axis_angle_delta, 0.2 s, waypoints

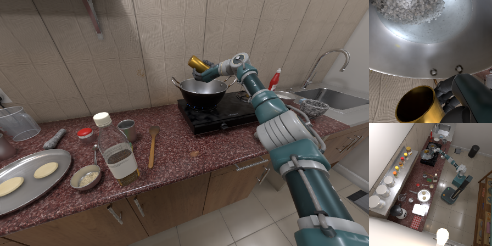R 852 -57 1154, 80 53 27, -7 54 -84, 50, tips 17 12 124, 20 76 126, 3 77 126, -13 75 122, -28 67 109. Base. Head 2 35. Camera 144 1 1295, 82 3 -58, 4 -100 0

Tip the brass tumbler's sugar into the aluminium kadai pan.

position: -0.3 0.8 0.4; rotation: -0.98 -0.18 -0.04 10.4; gripper: 3.5; thumb: 0.2 4.0 -1.1; index: -0.1 -2.5 -0.7; middle: 0.1 -1.5 -0.4; ring: 0.1 -0.5 -0.1; little: 0.0 0.0 0.0
base: 0.0 0.0 0.0
